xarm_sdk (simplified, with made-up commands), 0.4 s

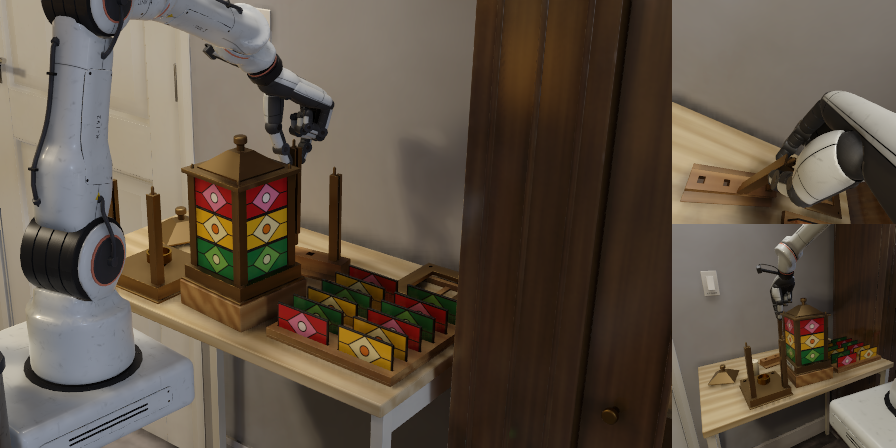R 645 154 235, 2 1 -100, 100 -9 2, 2, tips 21 50 176, 22 83 177, 10 63 90, -14 60 80, -31 59 73. Base. Camera -649 -1172 850, 68 63 -38, 69 -73 1
arm.set_servo_cartesian([645.5, 153.7, 235.5, 179.0, -0.4, 84.7])
arm.set_gripper_position(14)
arm.move_thumb(21.4, 49.6, 176.0)
arm.move_index(22.4, 83.2, 177.5)
arm.move_middle(9.6, 63.0, 90.0)
arm.move_ring(-14.4, 59.8, 80.2)
arm.move_little(-31.2, 59.1, 72.6)
base.move(0.0, 0.0, 0.0)

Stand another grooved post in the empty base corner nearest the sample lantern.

arm.set_servo_cartesian([615.7, 184.1, 255.0, 179.0, 0.1, 56.1])
arm.set_gripper_position(0)
arm.move_thumb(22.5, 63.3, 171.9)
arm.move_index(24.2, 70.1, 173.2)
arm.move_middle(9.6, 64.0, 89.1)
arm.move_ring(-14.4, 60.7, 78.9)
arm.move_little(-30.9, 59.6, 72.2)
base.move(0.0, -0.1, 0.0)
